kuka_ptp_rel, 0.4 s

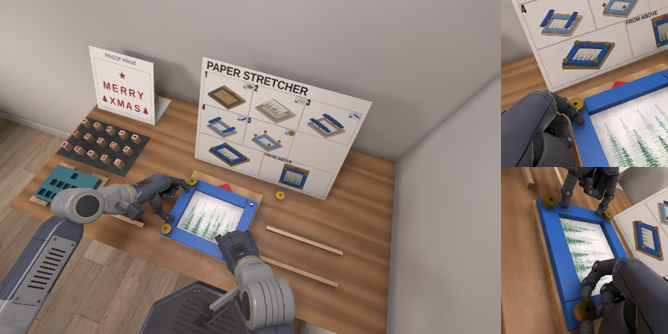R joints -42 -18 17 106 20 -54 -24, 333 -55 835, 0 1 -100, 70 71 0, 7, tips 10 32 108, 24 63 109, 6 44 69, -10 42 62, -21 41 56. L joints 3 -12 3 100 31 -55 -9, 410 128 847, -1 -42 -91, -100 3 0, 47, tips 16 -4 123, 15 -89 125, 7 -43 74, -10 -40 66, -21 -39 59. Torso joints 686. Base. Camera 261 -104 1470, 45 12 -88, 33 -94 4

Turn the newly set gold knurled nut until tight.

R: PTP_REL {A1 -0.01, A2 0.00, A3 -0.08, A4 -0.07, A5 -0.07, A6 0.10, A7 0.08}
R: GRIP(3.1)
R: SET_thumb({thumb_x 2.9, thumb_y -3.7, thumb_z 0.6})
R: SET_index({index_x -3.0, index_y 3.9, index_z 1.0})
L: GRIP(48.5)
L: SET_thumb({thumb_x 0.5, thumb_y 1.3, thumb_z -0.1})
